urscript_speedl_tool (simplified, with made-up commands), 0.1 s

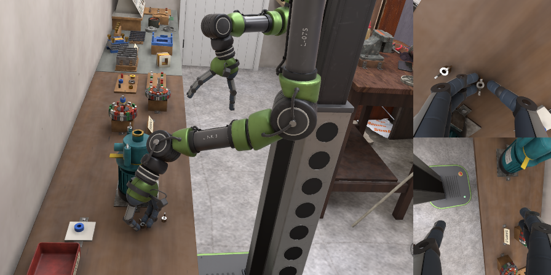R 69 566 1209, -27 95 -15, -96 -28 -9, 126, tips 0 -75 146, 12 74 147, -12 74 147. L -106 790 850, 0 100 0, -70 0 -72, 16, tips 0 17 145, 12 -15 147, -12 -15 146. Base. Camera 1607, 5 51 86, 100 -9 0

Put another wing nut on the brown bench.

right: speedl(in_tool([0.000, 0.000, 0.000, 0.00, 0.00, 0.00]), a=5)
right: rq_move(0)
right: set_thumb([0.000, 0.000, 0.000])
right: set_index([0.000, 0.000, 0.000])
right: set_middle([0.000, 0.000, 0.000])
left: speedl(in_tool([-0.002, -0.003, -0.021, 0.00, 0.00, 0.00]), a=5)
left: rq_move(222)
left: set_thumb([0.000, 0.000, 0.000])
left: set_index([0.000, 0.000, 0.000])
left: set_middle([0.000, 0.000, 0.000])
set_base([0.000, 0.000, 0.00])
